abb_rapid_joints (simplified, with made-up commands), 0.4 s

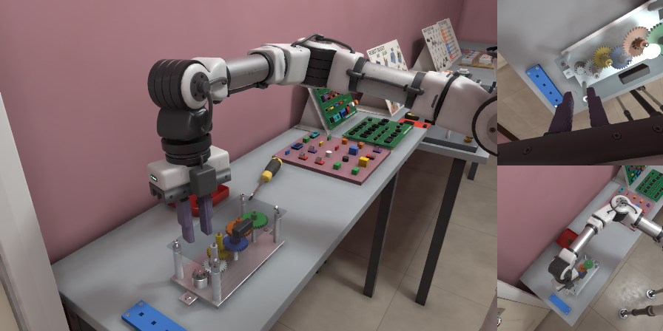R joints -16 98 -86 95 -77 92 -72, 450 478 926, -9 -1 -100, 7 -100 0, 22. Torso joints 591. Base. Camera 12 692 1275, 73 -52 -44, -58 -82 1
MoveAbsJ [-16.3,97.7,-85.9,95.4,-77.2,91.9,-71.6], v10, fine, tool0;
g_MoveTo 21.5;
Set_torso [590.6];
Set_base [0.0,0.0,0.0];

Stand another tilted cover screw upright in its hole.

MoveAbsJ [-12.5,90.2,-83.5,95.5,-69.2,88.1,-66.3], v100, fine, tool0;
